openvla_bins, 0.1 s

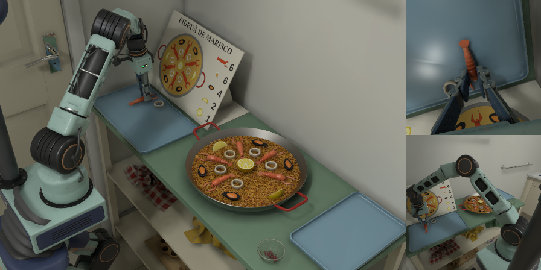R -218 -154 1969, 7 75 65, -52 -53 67, 18. Base. Camera 1898, 0 -79 -61

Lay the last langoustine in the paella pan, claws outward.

130 121 119 128 129 128 25 128 128 128
